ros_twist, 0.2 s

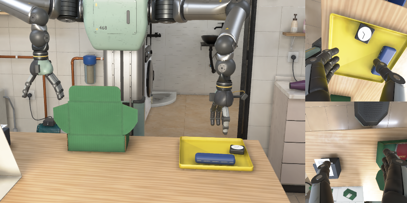R 424 -255 195, 0 0 -100, -4 100 0, 126, tips 0 -76 145, 23 74 146, 0 74 146, -23 74 146. L 489 472 106, -1 -1 -100, 99 17 -1, 86, tips 0 53 145, 23 -51 147, 0 -51 147, -23 -51 147. Base. Camera 2025 313 595, -97 -7 -25, -7 100 1

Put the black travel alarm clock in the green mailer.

right_twist: {linear: {x: 0.000, y: 0.000, z: 0.000}, angular: {x: 0.00, y: 0.00, z: 0.00}}
right_gripper: {position: 0.126}
right_thumb: {thumb_x: 0.000, thumb_y: 0.000, thumb_z: 0.000}
right_index: {index_x: 0.000, index_y: 0.000, index_z: 0.000}
right_middle: {middle_x: 0.000, middle_y: 0.000, middle_z: 0.000}
right_ring: {ring_x: 0.000, ring_y: 0.000, ring_z: 0.000}
left_twist: {linear: {x: 0.037, y: 0.194, z: -0.027}, angular: {x: -0.05, y: -0.01, z: -1.10}}
left_gripper: {position: 0.086}
left_thumb: {thumb_x: 0.000, thumb_y: 0.000, thumb_z: 0.000}
left_index: {index_x: 0.000, index_y: 0.000, index_z: 0.000}
left_middle: {middle_x: 0.000, middle_y: 0.000, middle_z: 0.000}
left_ring: {ring_x: 0.000, ring_y: 0.000, ring_z: 0.000}
cmd_vel: {linear: {x: 0.000, y: 0.000}, angular: {z: 0.00}}
